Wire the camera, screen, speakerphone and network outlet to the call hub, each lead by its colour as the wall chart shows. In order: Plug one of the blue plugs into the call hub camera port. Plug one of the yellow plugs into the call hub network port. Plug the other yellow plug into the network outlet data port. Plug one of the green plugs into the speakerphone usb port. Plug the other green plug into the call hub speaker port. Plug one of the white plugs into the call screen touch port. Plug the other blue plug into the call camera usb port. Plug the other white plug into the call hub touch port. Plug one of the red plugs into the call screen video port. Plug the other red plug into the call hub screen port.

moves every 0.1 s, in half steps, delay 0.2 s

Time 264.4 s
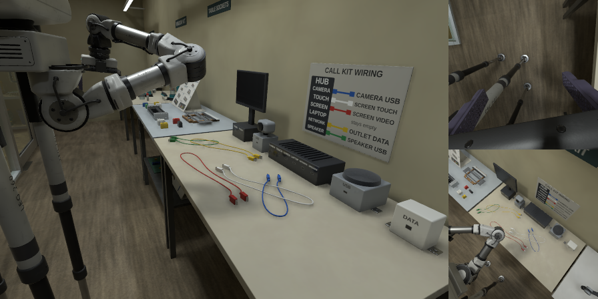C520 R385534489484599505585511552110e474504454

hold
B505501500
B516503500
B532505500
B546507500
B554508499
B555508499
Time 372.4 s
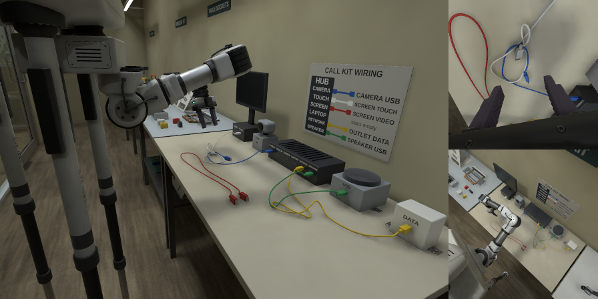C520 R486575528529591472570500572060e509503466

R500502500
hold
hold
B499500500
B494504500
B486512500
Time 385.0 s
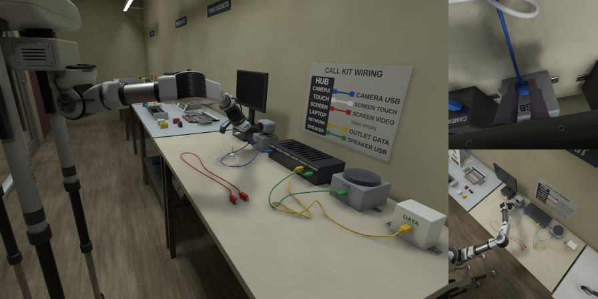C520 R535596539552583522459502591016e475521445

R505502502
R508502503
R511500504
R513500505
R517500508
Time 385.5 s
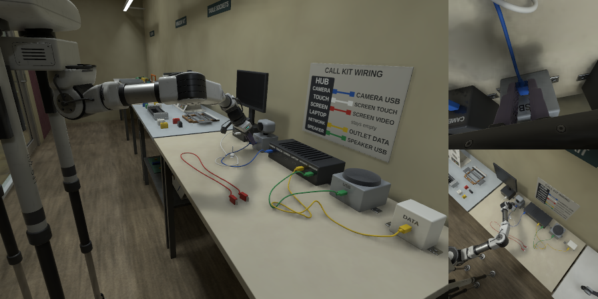C520 R536596540552583521459502591016e475522446

R519500509
R521502508
R516500506
hold
hold
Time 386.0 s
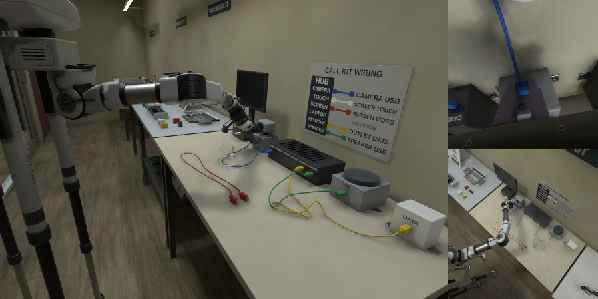C520 R538596541551584521459502591016e475523448

R507500501
R499500498
R497500499
R497500499
hold
hold
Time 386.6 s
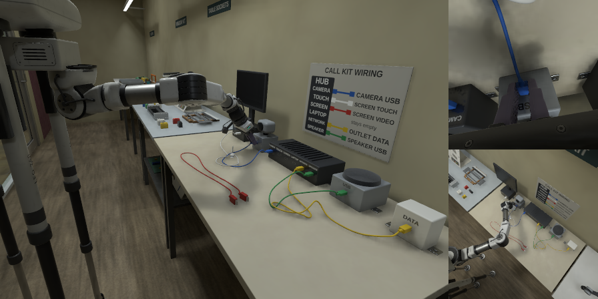C520 R538596541552583522459502591016e475523447

R497500499500500500512
hold
hold
hold
hold
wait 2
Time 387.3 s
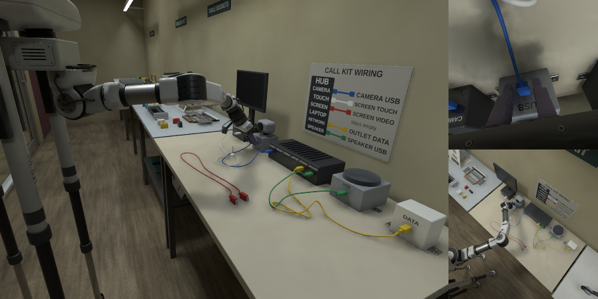C520 R537596540552583522459502591028e475523446

hold
R488466492499508503500e497472497
R475436487499518503500e493448499
R468430486499528503500
R470450485498532505500
R477468488498536505500
R482480488500538504500
